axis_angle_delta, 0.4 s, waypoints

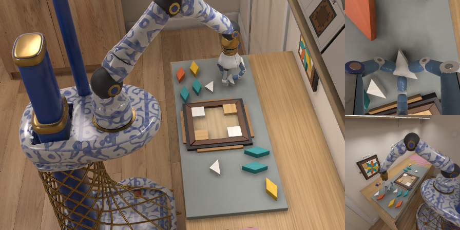R 520 239 833, 0 0 -100, 54 -84 0, 24, tips 0 -22 132, 18 10 132, -17 9 133. Base. Camera 283 -1316 2230, 0 70 -71, 100 -6 -7

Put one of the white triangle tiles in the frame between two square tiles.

position: -1.4 -2.5 3.2; rotation: 0.00 -0.01 1.00 14.2; gripper: 0.9; thumb: 0.0 0.2 -0.1; index: -0.4 -0.2 -0.2; middle: 0.4 -0.1 -0.2
base: 0.0 0.0 0.0
